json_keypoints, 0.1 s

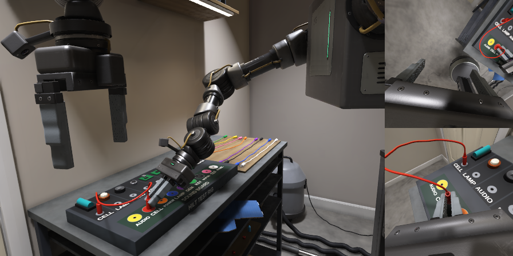R 547 125 59, 51 62 -59, 77 -64 0, 11. L 487 399 286, 0 0 -100, 0 -100 0, 110. Base. Camera 276 676 364, 26 -95 -19, -97 -25 -5
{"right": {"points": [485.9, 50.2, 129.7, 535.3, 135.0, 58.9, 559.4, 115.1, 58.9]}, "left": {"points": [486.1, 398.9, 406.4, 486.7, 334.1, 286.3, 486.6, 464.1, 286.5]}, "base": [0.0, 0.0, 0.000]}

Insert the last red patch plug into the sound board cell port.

{"right": {"points": [487.3, 51.4, 113.7, 538.0, 130.2, 38.1, 553.7, 117.6, 38.0]}, "left": {"points": [490.3, 400.6, 404.4, 490.4, 335.5, 284.4, 490.3, 465.5, 284.4]}}
